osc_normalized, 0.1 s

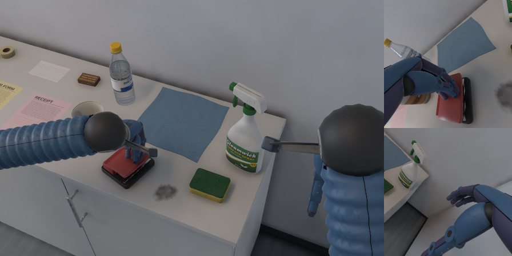R 594 -427 337, 0 0 -100, 100 0 0, 116, tips 15 -27 139, 23 111 142, 6 111 142, -11 111 137. L 673 15 73, 0 0 -100, -97 -26 0, 0, tips 13 -39 143, 22 -43 141, 6 -46 142, -10 -46 138. Camera 138 -399 917, 61 28 -74, 41 -91 -2

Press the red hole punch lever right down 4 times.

[-0.003, -0.002, 0.000, 0.000, 0.000, 0.000, -1.00, 0.000, 0.000, 0.000, 0.000, 0.000, 0.000, 0.000, 0.000, 0.000, 0.000, 0.000, 0.000, 0.002, -0.001, 0.049, 0.000, 0.000, 0.000, 1.00, -0.002, 0.041, 0.011, 0.003, -0.019, 0.012, 0.001, -0.009, 0.003, 0.000, 0.000, 0.000]
